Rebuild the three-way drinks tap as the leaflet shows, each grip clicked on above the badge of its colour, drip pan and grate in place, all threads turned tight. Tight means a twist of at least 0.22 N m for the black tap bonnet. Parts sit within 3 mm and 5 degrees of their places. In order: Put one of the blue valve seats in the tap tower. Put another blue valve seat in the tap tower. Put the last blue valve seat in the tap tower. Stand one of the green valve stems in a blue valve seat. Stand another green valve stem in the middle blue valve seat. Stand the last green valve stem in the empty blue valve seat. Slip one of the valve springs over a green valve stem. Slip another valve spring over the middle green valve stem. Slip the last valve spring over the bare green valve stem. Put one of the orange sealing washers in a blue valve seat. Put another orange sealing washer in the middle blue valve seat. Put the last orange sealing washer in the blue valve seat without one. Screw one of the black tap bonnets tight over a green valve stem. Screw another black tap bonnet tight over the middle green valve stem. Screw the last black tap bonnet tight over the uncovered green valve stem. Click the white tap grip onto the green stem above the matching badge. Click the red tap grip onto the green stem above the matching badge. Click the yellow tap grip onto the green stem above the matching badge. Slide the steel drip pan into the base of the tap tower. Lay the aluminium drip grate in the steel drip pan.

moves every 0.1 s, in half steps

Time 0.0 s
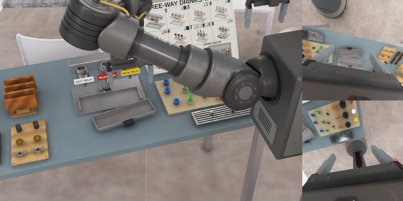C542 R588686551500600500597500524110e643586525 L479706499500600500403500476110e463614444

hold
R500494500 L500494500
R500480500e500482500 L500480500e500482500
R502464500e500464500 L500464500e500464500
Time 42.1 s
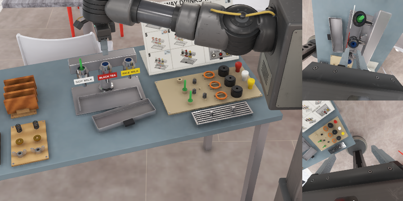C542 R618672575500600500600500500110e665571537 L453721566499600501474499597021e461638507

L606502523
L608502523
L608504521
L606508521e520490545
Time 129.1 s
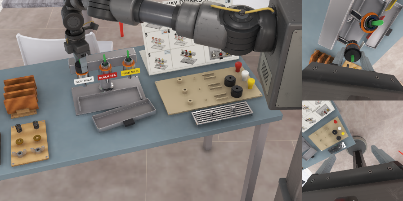C542 R618672575500600500600500500110e665571537 L428735560500600500553500415044e464643515

hold
L498500498500500500510
L498500498500500500509
hold
L500500500
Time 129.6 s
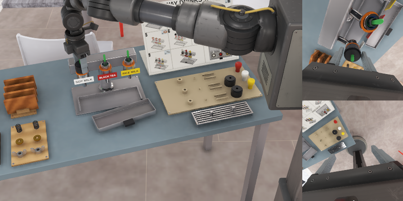C542 R618672575500600500600500500110e665571537 L427735560500600500553500415053e464643515

L500500500500476500500
L502500502500434500500
L502498500500404500500
L502498500500394500500
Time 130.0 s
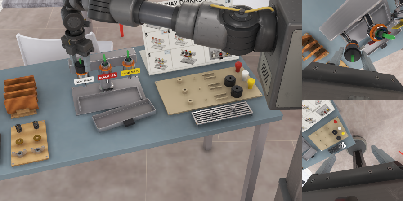C542 R618672575500600500600500500110e665571537 L428735560500600500588500453054e464644515

L500500500500392500500
L500500500500392500500
L500500500500392500500
L502500500500392500500
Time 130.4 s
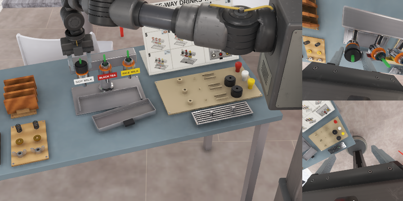C542 R618672575500600500600500500110e665571537 L427736560500600500595500532054e464647515

L500498500500392500500
L500498500500392500500
L500500500500394500500
L502500498500396500500
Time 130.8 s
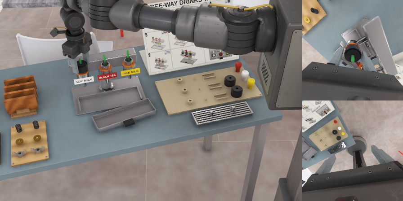C542 R618672575500600500600500500110e665571537 L427735560500600500543500590054e464649514

L502500500500392500500e500500498
L500500500500392500500
L500498502500394500500
L500500498500394500500
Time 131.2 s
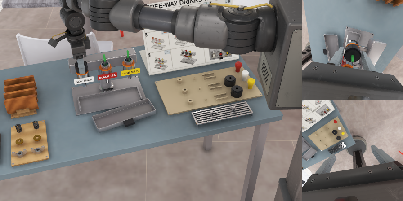C542 R618672575500600500600500500110e665571537 L427735560500600500464500593054e464650514

L502500500500394498500
L500500500500394498500e501498504
L502498500500392500500
L502498500500392500500
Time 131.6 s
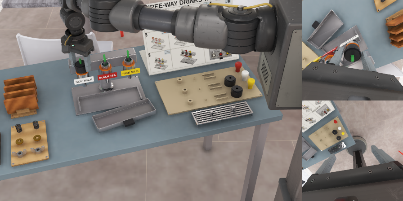C542 R618672575500600500600500500110e665571537 L427735560500600501408500539054e464650514

L500500498500394500500e498498500
L500500500500394500500
L502498500500392498500
L502500498500392498500e500498500
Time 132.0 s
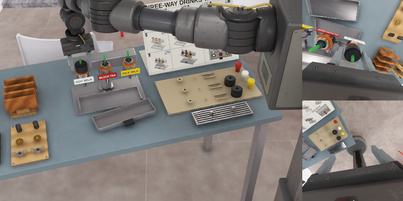C542 R618672575500600500600500500110e665571537 L428735560500600501408500460054e464651514

L500500500500394500500
L500498500500392500500e500496500
L502500500500416500500
L500498500500460500500
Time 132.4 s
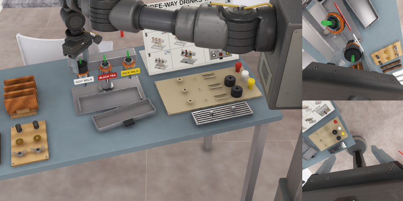C542 R618672575500600500600500500110e665571537 L428735560500600500452500412053e464650514

hold
hold
L502500500500500500460
L502500500500500500460
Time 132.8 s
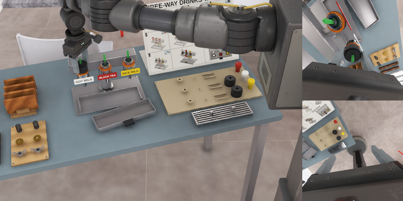C542 R618672575500600500600500500110e665571537 L428735560500600500454500411045e464650514

L500500500500502500460
L500500500500502500490
L500500500500500500490
L500500500500500500490
L500500500500524500500
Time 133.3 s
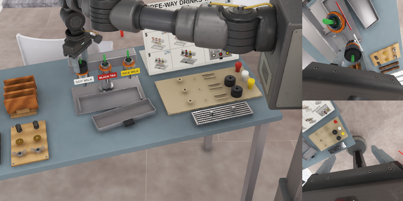C542 R618672575500600500600500500110e665571537 L428735560500600500453500412044e464650515

L500500500500566500500
L500500500500596500500
L500500500500606500500
L500500500500606500500
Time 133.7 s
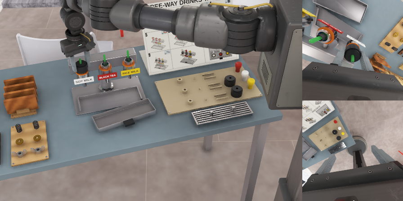C542 R618672575500600500600500500110e665571537 L428736560500600500410500456044e464649515

L500500500500608500500
L500500500500608500500e500486500
L500500500500608500500
L500500500500608500500
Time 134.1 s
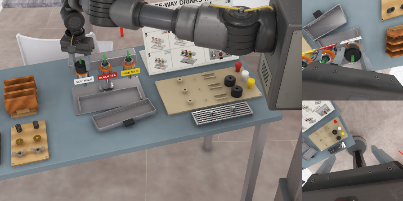C542 R618672575500600500600500500110e665572536 L428736560500600500406500534044e464647515

L500500500500608500500
L500500500500606500500
L500500500500606500500
L500498500500608500500
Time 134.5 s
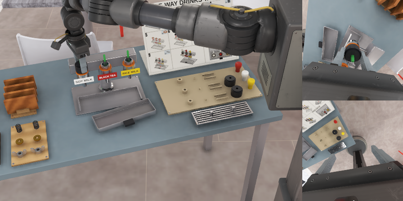C542 R618672575500600500600500500110e665572536 L428736560500600500459500591044e464646515

L500498500502608500500
L500498500502606500500
L500498500500608500500
L500498500502606500500e498502498
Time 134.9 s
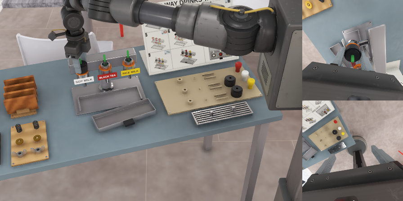C542 R618672575500600500600500500110e665572536 L428736560501600500537500593044e464644515

L500498500502608500500
L500498500502608500500
L500498500502608500500e501502496
L500498500502608500500
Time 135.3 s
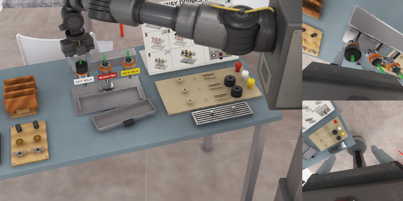C542 R618672575500600500600500500110e665571537 L428736560500600500593500537044e464644515

L500498500502606500500
L500498500502606500500e499502496
L500498500500608500500
L500498500500608500500
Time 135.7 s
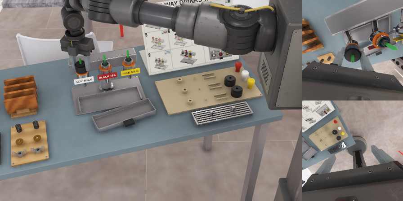C542 R618672575500600500600500500110e665571537 L428736560500600500591500459044e464644515

L500498500500610500500
L500498500500584500500
L500498500500540500500
hold
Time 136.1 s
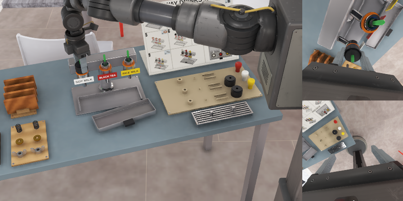C542 R618672575500600500600500500110e665571537 L428736560501600500553500415044e464643515

hold
L500496500500500500510
hold
hold
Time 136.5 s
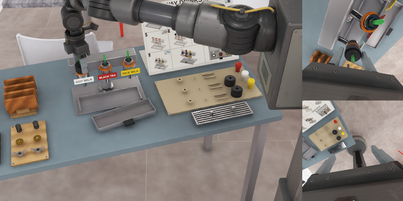C542 R618672575500600500600500500110e665571537 L427736560500600500553500415054e464643515

hold
L502500498500492500500
L500500498500454500500
L500500500500414500500
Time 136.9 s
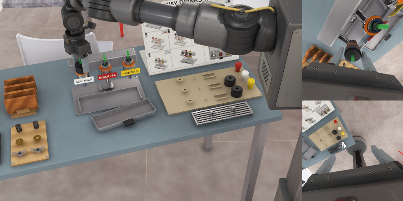C542 R618672575500600500600500500110e665571537 L427735560500600500571500430054e464643515

L500500500500398500500
L500500498500394500500
L500500498500394500500
L500500498500392500500
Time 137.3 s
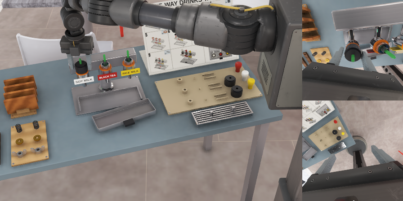C542 R618672575500600500600500500110e665571537 L427736560500600501600500502054e464646514

L502500500500394500500
L502500500500394500500
L502498502500394500500
L500498500500392500500
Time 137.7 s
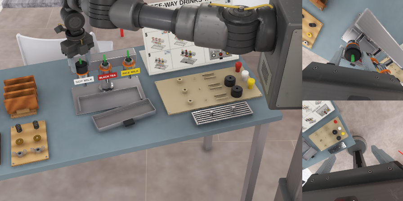C542 R618672575500600500600500500110e665571537 L428735560500600501568500573054e464648514

L500500500500392500500
L500500498500392498500
L500500500500394498500
L502500500500392500500
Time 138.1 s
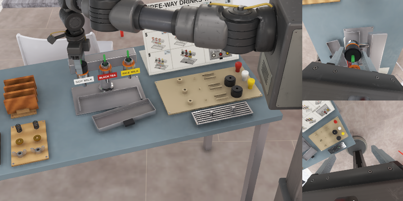C542 R618672575500600500600500500110e665571537 L427736560500600501494499600054e464650514

L502498500500392500500e498500498
L500498500500392500500
L502500500500394500500e500498502
L502500500500394498500
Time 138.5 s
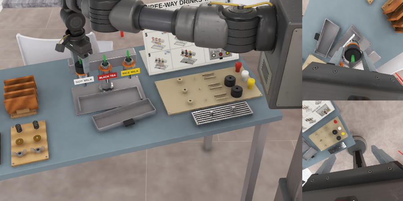C542 R618672575500600500600500500110e665571537 L428736560500600501424499565054e464650514

L500498500500394498500e500498502
L500500498498394500500
L500498500500394500500e498498500
L500500500500392500500
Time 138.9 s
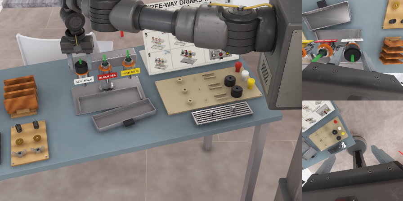C542 R618672575500600500600500500110e665571537 L427735560500600501401500490054e464650514

L502500500500392500500e500498502
L502500498500392498500
L500498500500392498500
L500500498500400500460e498500498
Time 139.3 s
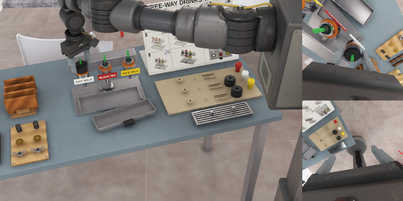C542 R618672575500600500600500500110e665571537 L427736560500600500438501421054e464651515

L502502500500438500460
L500502498500478500460
L502500500500496500460
L500500500500508500490
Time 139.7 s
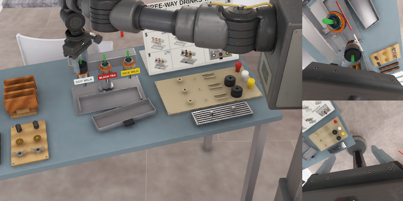C542 R618672575500600500600500500110e665571537 L428736560500600500453500412044e464650514

L500500500500546500490
L500500500500586500490
L500500500500604500500
L500500500500608500500
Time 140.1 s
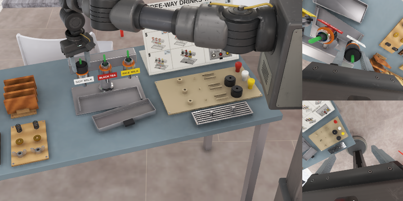C542 R618672575500600500600500500110e665571537 L428736560501600500410501456044e464650515

L500500500500608502500
L500500500500606502500
L500500500500606500500e500486500
Re500500498 L500500500500606500500
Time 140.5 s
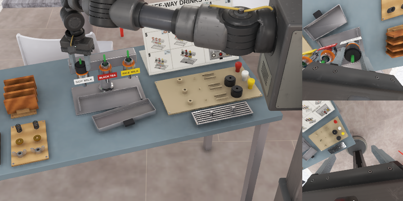C542 R618672575500600500600500500110e665572536 L428736560501600500406500534044e464648515

L500500500502606502500
L500500500502608500500
L500500500500608502500
L500500500502608502500
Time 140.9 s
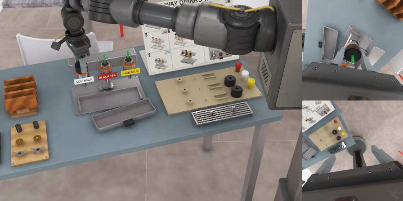C542 R618672575500600500600500500110e665571537 L428736560500600500460500592044e464645515

L500498500502608500500
L500498500502606500500e499500496
L500498500502606500500
L500498500502608500500
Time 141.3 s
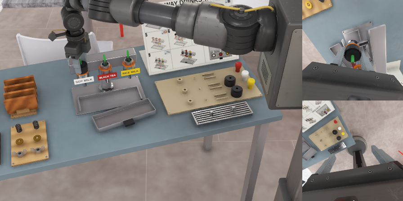C542 R618672575500600500600500500110e665571537 L428736560501600500538500593044e464645515

L500498500502608500500e499502496
L500498500502606500500
L500498500502606500500e497506495
L500498500502608500500
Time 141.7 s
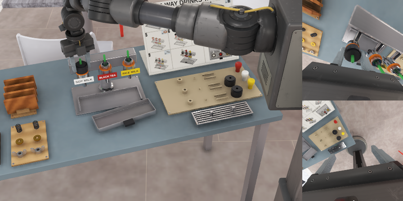C542 R618672575500600500600500500110e665571536 L428736560500600500593500538044e464645515

L500498500502608500500
L500498500502608500500
L500498500500608500500e500502500
L500498500500608500500
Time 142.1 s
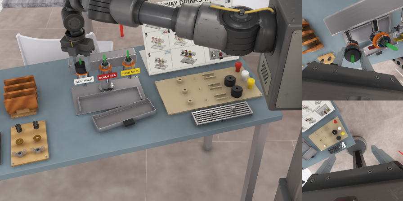C542 R618672575500600500600500500110e665572536 L428736560500600500591500458044e464644515

L500498500500608500500
L500498500500600500500
L500498500500562500500
L500498500500522500500
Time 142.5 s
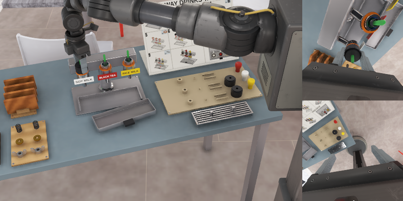C542 R618672575500600500600500500110e665572536 L428736560500600500554500416044e464644515

hold
hold
L500496500500500500510
hold
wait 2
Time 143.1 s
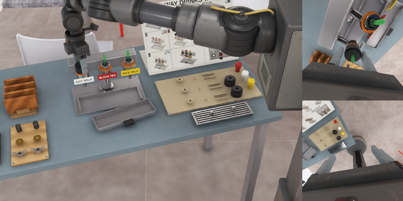C542 R618672575500600500600500500110e665572536 L427736560500600500553500415054e464643515

L502500498500492500500
L502500498500456500500
L500500500500418500500
L500500498500400500500
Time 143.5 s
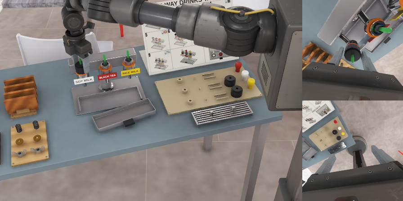C542 R618672575500600500600500500110e665572536 L428736560500600500577500436054e464644515

L500500498500396500500
L500500498500394500500
L500500500500396500500
L500500500500394500500
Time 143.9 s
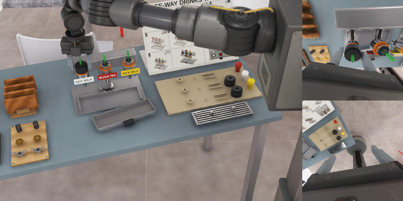C542 R618672575500600500600500500110e665572536 L427736560500600500600500509054e464647514

L500498500500396500500
L502498500500396498500
L502500500500396498500
L500500500500394500500
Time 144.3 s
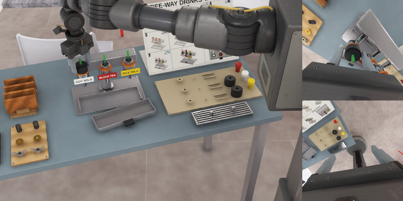C542 R618672575500600500600500500110e665572536 L427736560501600501563499577054e464649514

L500500500500398500500
L500500500500396500500
L502500500500396500500
L502498500498394500500
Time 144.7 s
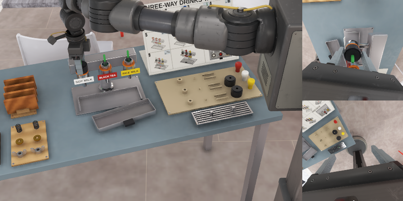C542 R618672575500600500600500500110e665572536 L428736560500600501491499600054e464651514

L500498500498394500500e503498507
L502500500500396500500
L500498498500396500500
L500498498500396498500e502496502
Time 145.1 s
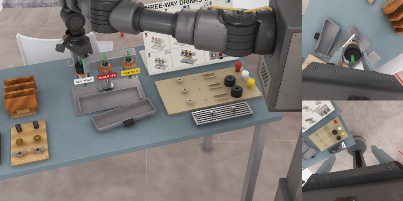C542 R618672575500600500600500500110e665572535 L427736560500600500423500564054e464651514

L502500500500396498500
L502500500500396500500
L500500500500396500500e501498496
L500500500500394500500
